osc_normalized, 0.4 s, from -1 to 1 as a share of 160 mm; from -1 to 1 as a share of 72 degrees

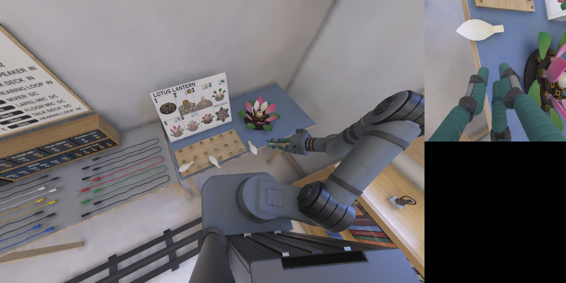R 365 -192 50, 47 49 -73, 37 65 67, 19. Base. Head -4 61. Camera 5 165 759, 48 -3 -87, -7 -100 0

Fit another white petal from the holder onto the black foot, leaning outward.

[-0.216, 0.045, -0.147, 0.484, 0.030, -0.281, 0.70, 0.000, 0.000, 0.000, 0.000, 0.000]
